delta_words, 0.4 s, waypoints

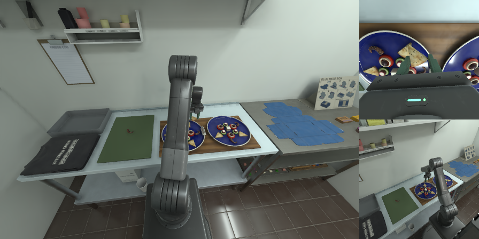R 115 623 710, 0 100 0, 98 0 19, 47. Base. Head -7 42. Camera 718, 0 67 74, 100 0 0

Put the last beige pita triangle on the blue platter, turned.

R right 141 down 2 away 18 cw 19 close 2 B500500500 E501500
